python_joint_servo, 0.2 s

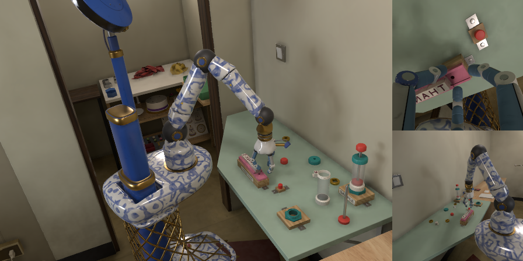R joints 24 25 -35 118 23 44 94, 297 -308 92, 1 3 -100, -98 -21 -1, 39, tips 0 -28 146, 24 13 147, -24 14 147. Torso joints 527. Camera -607 -1179 980, 48 74 -47, 79 -60 -13
arm.servo_j([0.416, 0.441, -0.611, 2.066, 0.394, 0.768, 1.649])
arm.gripper.move(0.039)
arm.move_thumb(0.000, -0.028, 0.146)
arm.move_index(0.024, 0.013, 0.147)
arm.move_middle(-0.024, 0.014, 0.147)
torso.move(0.527)

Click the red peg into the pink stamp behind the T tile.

arm.servo_j([0.511, 0.551, -0.592, 1.925, 0.432, 0.794, 1.582])
arm.gripper.move(0.040)
arm.move_index(0.024, 0.014, 0.147)
arm.move_middle(-0.024, 0.014, 0.146)
